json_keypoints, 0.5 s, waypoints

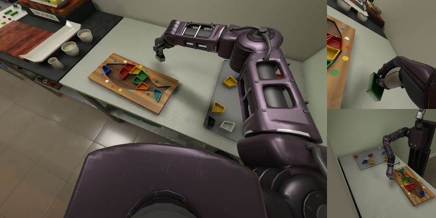R 624 81 86, 7 6 -100, 84 53 9, 0, tips 12 34 104, 20 45 105, 5 45 105, -9 36 47, -18 35 43. Base. Camera 111 5 507, 41 4 -91, 11 -99 0
{"arm": {"points": [616.2, 73.8, 205.5, 615.9, 76.2, 85.1, 632.7, 86.8, 87.0], "thumb": [12.0, 34.0, 104.3], "index": [20.3, 45.2, 104.9], "middle": [4.7, 44.6, 105.1], "ring": [-8.9, 35.7, 46.9], "little": [-18.3, 35.1, 42.6]}, "base": [0.0, 0.0, 0.000]}

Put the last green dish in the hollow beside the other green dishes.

{"arm": {"points": [477.5, 190.4, 200.5, 475.8, 194.2, 80.1, 483.9, 212.3, 82.3], "thumb": [14.0, 48.3, 98.7], "index": [18.1, 39.4, 102.8], "middle": [4.4, 36.7, 101.2], "ring": [-9.1, 35.9, 46.7], "little": [-18.0, 35.1, 42.5]}}
